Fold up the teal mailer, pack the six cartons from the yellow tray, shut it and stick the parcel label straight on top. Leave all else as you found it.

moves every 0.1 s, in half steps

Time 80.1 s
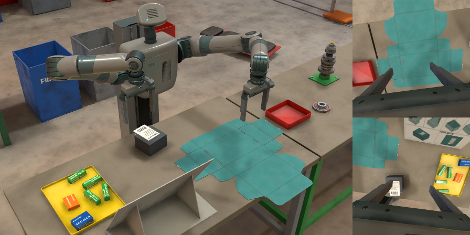C535 R455747606500600500422500438128e373694622 L585764635500600500422500438128e591710719

R500498503 L500498503
R518510497 L512508504
R545530485 L529522505500502500460
R579556472500502500500 L545536508499502502460
R605574462501504498460e597498463 L556546507499504502460
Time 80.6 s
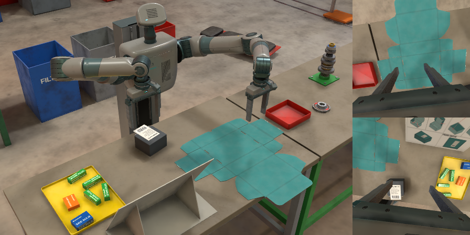C535 R463753603500600501421500438115e379694620 L590768636500600500421500439075e593712720

R621586456500506497460e611504458 L563550508497504503460
R625590454501508496460e618510459 L568556509497506503460
R625590454499508494460e621522459 L569556510497508503460
R625590454501508496460e625530463 L572562509497510503480
R626592453499508494460e629538465 L575562509496510502500
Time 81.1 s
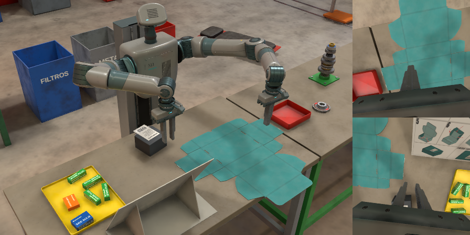C535 R489772593501600502418503443015e403696612 L604780637497600499418497443000e597720722

R627592451499508494472e632544470 L575562509496508502500
R627592451501508493500e633550476 L572558509496508502500
R626590453501508493500e634562480 L568556509497508503500
R619586455499508494500e629566486 L565552509497508503500
R610578460499508494500e622566493 L561550508
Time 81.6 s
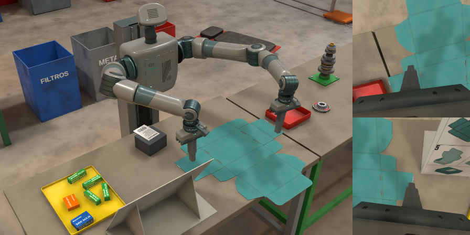C535 R516791583504600504415506448000e430706607 L619793638494600497415493448000e599729723

R582558469e594552499 L546538507497504500500
R547532484e557536500
R518510494
hold
L497496503
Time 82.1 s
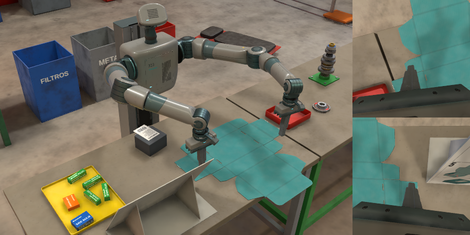C535 R524797580506600503414507449000e441712607 L624797639494600496414493449000e600732722

hold
hold
hold
hold
R497496503 L496496505
hold
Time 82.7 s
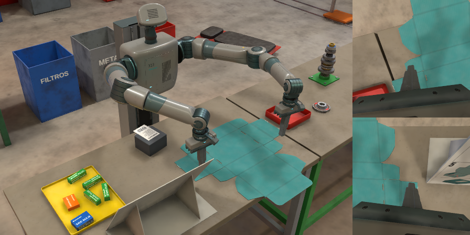C535 R524797580506600503414507449000e441712607 L624797639494600496414493449000e600732723

hold
hold
B500499502
B501491513
B504479529
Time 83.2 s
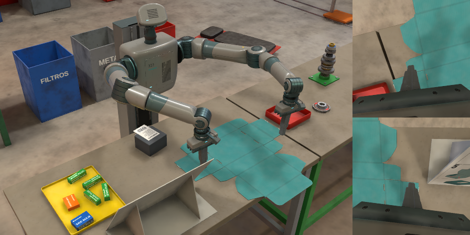C535 R527796581506600503415507447000e442712606 L625797642494600496415493447000e599732724

L497498500 B506470541
B506471541
B504480528
hold
hold
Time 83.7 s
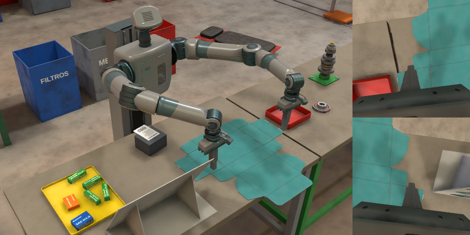C535 R536797580506600504421507439000e451712597 L629797650495600496421493439000e595732731

hold
hold
R496500499500502500500
R496500499
hold
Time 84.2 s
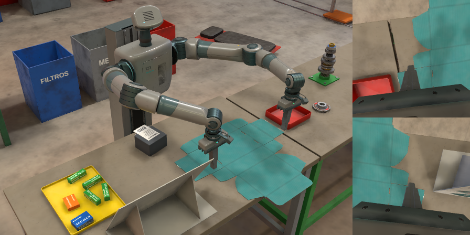C535 R537797581505600504420507440000e451712597 L629797651495600495421493439000e595732731

hold
hold
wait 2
R499530502 L499530502
R502564501 L500564503
R502594501 L500594503
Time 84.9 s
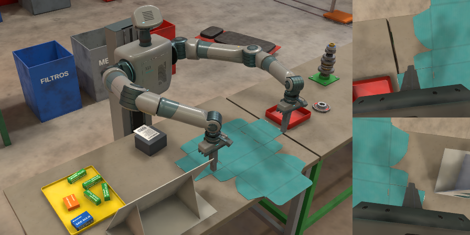C535 R537803581505600504420507440000e452714597 L629803651495600496421493439000e595735731

R503598500 L500598503
R500582503 L499582502
R497560503e515536497 L496558502
R497534503e516522500 L496530502
hold
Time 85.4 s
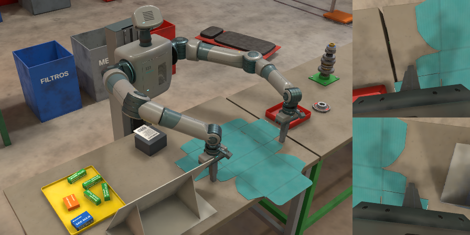C535 R537817581505600504420507440000e454723595 L629817651495600495421493439000e596744731

hold
L499506502
hold
hold
R503506505 L491504498
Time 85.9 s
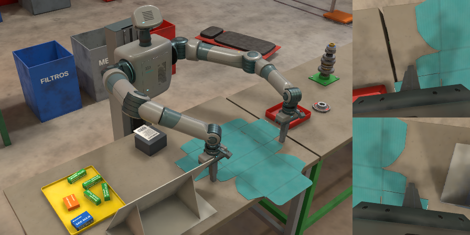C535 R537817581506600504420507440000e454723595 L629817651495600495421493439000e596744731

R509504508 L487504494
R516504513 L482504491
R519502515 L479502488e491498485
R516494515 L482492488
R511480512 L486480491
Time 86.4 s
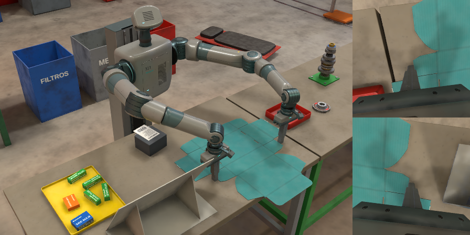C535 R539817582504600503420505440000e456723596 L627817649495600496421494439000e595743730

R511460512 L486460491
R517440517 L479440488
R527428527503498497500 L467428481
R539426534e531470522 L454426471
R553434546504498495500 L442436461496502505500
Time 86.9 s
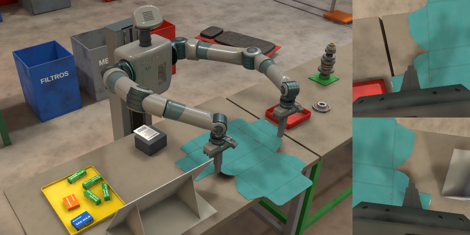C535 R543804585504600503421506440000e458717598 L624804647496600496421494439000e595737729

R562446550506500492500 L432446453497502507500
R564464552506500489500 L432466453495502509500
R558486547508500491500 L439486458494502511500
R542516537506498492500 L454516468492500509500
R533540529506498492500 L465540477494500508500e497526487
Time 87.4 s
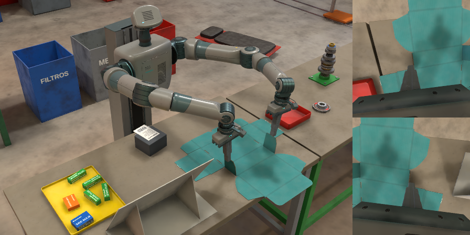C535 R554796593511599507421513440000e464715602 L612796638491599491421487440000e592734724

R533550529506498492500 L465550477495500509500e494528488
R538556533509498492500 L459556472496502512500
R546540535509500489500 L454536465493502512500
R542520537507500488500 L451520471490500510500
R532530536 L454528478
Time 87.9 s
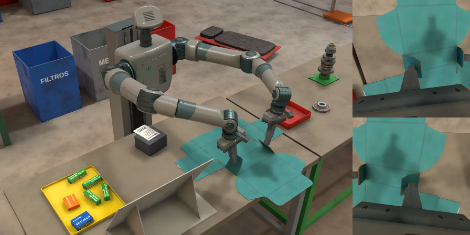C535 R562806600517598513422521441000e467721602 L604806632484598487422479441000e591739723

R531542528 L462542480
R525554520e534540512 L474554481
R517558514501500498500e528536510 L483558486
R507540508 L491542495
R500520503 L496520499500500500500
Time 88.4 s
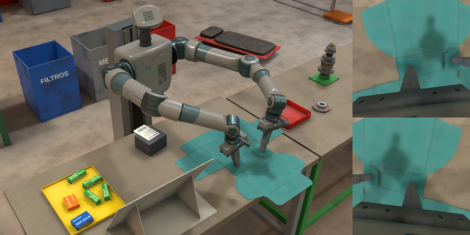C535 R566814603519597513423523441000e472727604 L600814629483598486423478441000e590745721

hold
R499510502 L497510500
R493486497 L503486505
R485460490 L511460512
R468438479497500503500 L527438524501500498500
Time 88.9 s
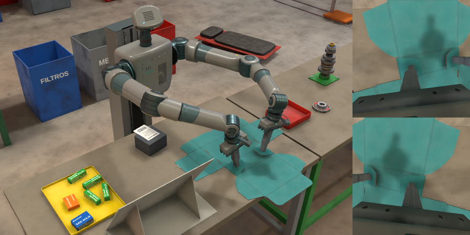C535 R566812602518597514423523441000e471726603 L601812629482598487423478441000e590744721

R454428471496500505500 L539428537504500495500e504454514
R438442462491500511500 L553442546507500488500e503460505
R434464454490500515500 L562462550513500484500e497468503
R438478455488500518500 L560478546514500483500
R448484463489500517500 L551484542513500484500
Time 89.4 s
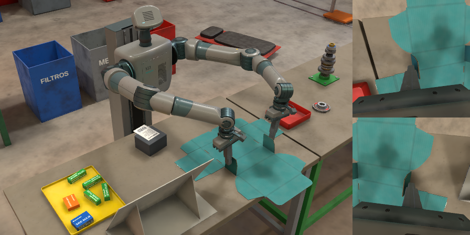C535 R554803593510599507421512440000e465718602 L613802638491599493421488440000e592736724

R466486478490500512500 L531486528509500489500
hold
R493496499
R497498500 L499498502
hold
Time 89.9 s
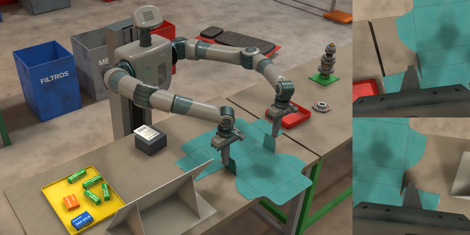C535 R551801591506600504421507440000e464716602 L616801641494600496421493439000e592734725

hold
R476488524 L485488529498500499500
R455478549500504500500e462466493 L468480552497500500500
R442476584503528503500e457450496 L439482566489498501500
R443484611508554506500e474446507 L412492565481498505500
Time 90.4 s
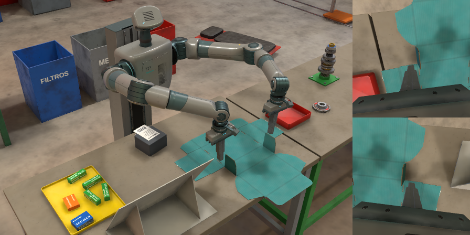C535 R544799599506600504416507446000e459710601 L610799648495600493421492439000e597732734

R453498634510578510500e495448519 L383508555472496509500
R460506648511592514500e515446533 L365520545467496512500
R463510658510602516500e530440545 L355528511464496512500
R462512665508606519500 L356530465462496513500
R459512668505608519500 L367530423466496511500e498542477
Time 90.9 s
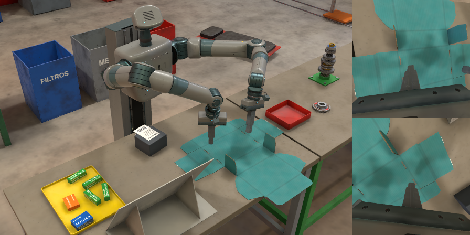C535 R536800631500600508401499512000e460696608 L583804650490594469424472441000e604737756

R459514668504608521500 L383532400471496510500e488542444
R461514666501610521500e544456556 L409542409478496508500e485538436
R462514665498608522500e574436612 L439556438
R465530642498588519500e573462598 L468562466
R476554606498554512500e570494567 L486552486
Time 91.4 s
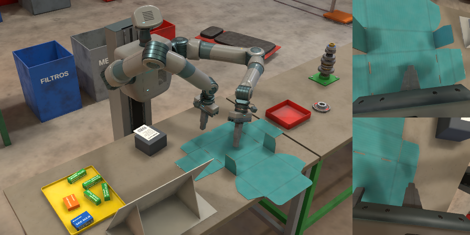C535 R528804664492599510435487575000e474682628 L569814636487590458427463443000e602745746

R483570566e550548505 L494534498
R490570531e536562481 L497522497
R494550511e524548480
R497526503
hold
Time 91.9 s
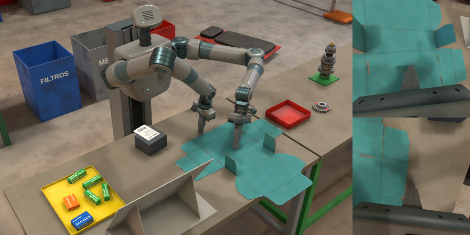C535 R526816670491599511440486579000e481690629 L569815636487589457427462443000e602746746

hold
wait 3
R498500496
hold
R498500496
hold
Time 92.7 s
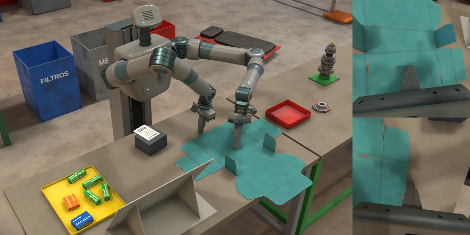C535 R526816670491599511439486578000e481690629 L569815636487589457427462444000e602746745

hold
R500502497e501512493
R502506494e500520484
R505508491e499528479
R507506488e499528476
R510506485e499524482
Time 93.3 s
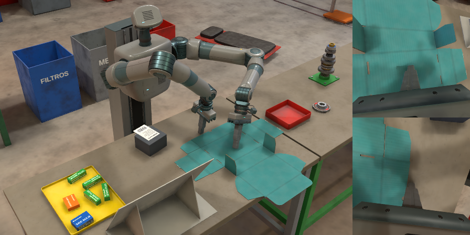C535 R527816669491599511439486578000e481693626 L569815636487589457427462444000e602747745

R514504480e499518486
R512496482e495508491
R511484483
R514464480
R518444478498502496500
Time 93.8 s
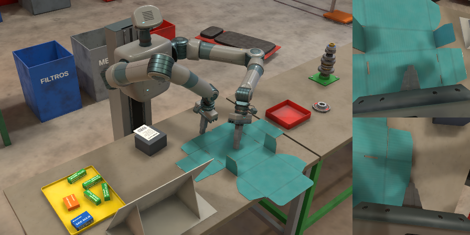C535 R529814666490599512440485578000e479694623 L569815635488589456427462444000e602747745

R528432466500502484500
R536428455503502471500
R547432442507502459500
R549442437508502455500
R548460438507504459500
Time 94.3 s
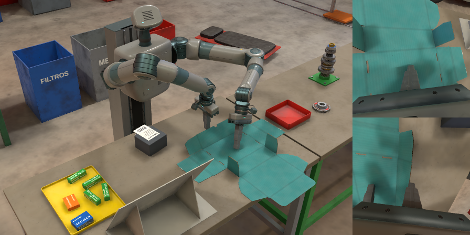C535 R535800658510598517438493578000e465690616 L570815635489589455426462444000e602747745

R542482444505504465500
R532512457503504474500e470520470
R524534468504502480500e487530474
R520534472507502482500e487536472
R521524468509502482500e478544464
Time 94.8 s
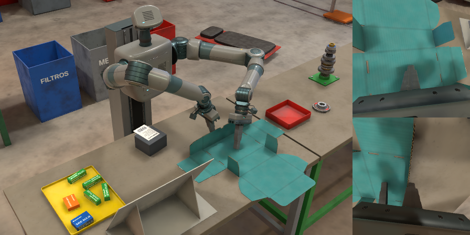C535 R542802650527594521439500579000e457694608 L569815635488589456427462444000e602747746

R523516465509502486500
R523516465506500489500
R522522466
R520528469
R517534473
